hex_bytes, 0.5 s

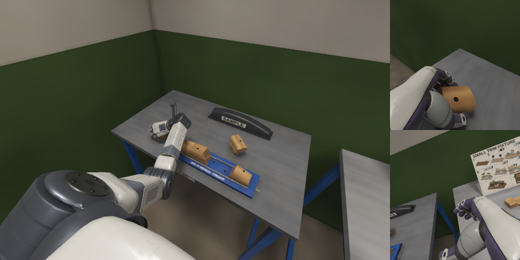R 538 405 35, -45 57 69, 84 0 54, 82, tips 15 -1 125, 21 95 126, 4 95 125, -12 96 122, -28 96 106. L -212 610 687, -24 71 66, 94 0 34, 51, tips 16 -13 124, 21 -79 125, 4 -79 125, -12 -79 122, -27 -79 109. Base. Camera 1534, 0 68 74, 100 0 0

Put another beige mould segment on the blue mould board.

80080080080080080026980080080080080080080080080080080080080080080087E80B779800800800A1E7FB80780480380E7FF80981A7FE7FD8017F1800800800800800800
